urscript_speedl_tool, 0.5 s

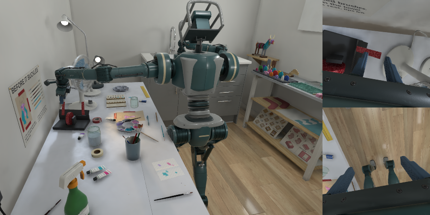R 169 419 1676, 0 100 0, 97 0 23, 110. L -621 536 1246, -26 92 29, -7 -32 94, 39. Base. Camera 685, 1 42 91, 100 -3 0

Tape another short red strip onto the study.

speedl(in_tool([0.000, 0.000, 0.000, 0.00, 0.00, 0.00]), a=5) # right
rq_move(0) # right
speedl(in_tool([-0.007, 0.000, 0.060, 0.00, 0.00, 0.00]), a=5) # left
rq_move(165) # left
set_base([0.000, 0.000, 0.000])
